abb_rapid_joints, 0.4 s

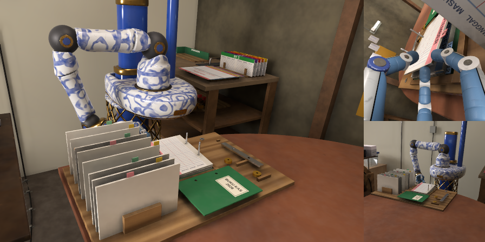R joints 92 79 1 119 56 77 -17, 266 -131 66, 83 56 -4, 0 -7 -100, 22, tips 0 -18 146, 18 9 147, -15 10 146. Torso joints 549. Base. Camera 1072 -516 524, -77 51 -39, 53 84 6
MoveAbsJ [91.6,79.4,1.0,118.7,56.5,76.5,-17.4], vmax, fine, tool0;
g_MoveTo 21.5;
Set_thumb [0.0,-17.9,146.3];
Set_index [18.2,9.4,147.1];
Set_middle [-15.0,9.7,146.5];
Set_torso [548.7];
Set_base [0.0,0.0,0.0];

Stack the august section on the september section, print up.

MoveAbsJ [93.0,66.6,-1.6,124.4,52.7,80.4,-15.7], vmax, fine, tool0;
g_MoveTo 20.9;
Set_thumb [0.0,-18.5,146.3];
Set_index [16.4,9.2,146.6];
Set_middle [-15.9,8.7,146.4];
Set_base [-0.1,0.1,0.0];
